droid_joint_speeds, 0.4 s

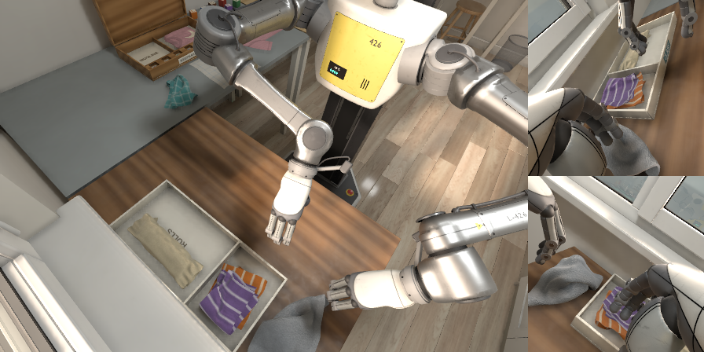R joints 96 24 -93 102 48 -68 105, 641 157 168, 6 12 -99, 98 17 8, 59, tips 12 13 134, 25 88 135, 6 89 135, -12 89 131. L joints 70 80 -75 104 102 -39 -12, 667 351 141, 2 -3 -100, -69 72 -4, 54, tips 13 -16 134, 25 -86 135, 6 -86 135, -11 -86 131. Torso joints 680. Base. Camera 905 241 774, -46 -32 -83, -64 77 6

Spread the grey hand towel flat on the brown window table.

[0.00, 0.00, 0.00, 0.00, 0.00, 0.00, 0.00, 0.43, 0.000, 0.000, 0.000, 0.000, 0.000, 0.000, 0.000, 0.000, 0.000, 0.000, 0.000, 0.000, -0.08, -0.15, 0.19, -0.27, 0.43, -0.30, -0.81, 0.47, 0.000, 0.000, 0.000, 0.000, 0.000, 0.000, 0.000, 0.000, 0.000, 0.000, -0.003, 0.000, 0.000, 0.000, 0.000, 0.000]
